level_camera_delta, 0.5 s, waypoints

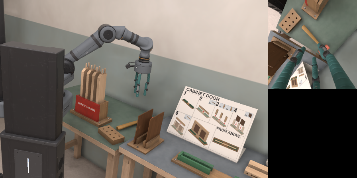R 102 550 1442, 0 100 0, -65 0 76, 54. Base. Camera 1503, 4 34 94, 99 -12 0

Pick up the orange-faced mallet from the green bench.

R537691543500500501500 B500500500
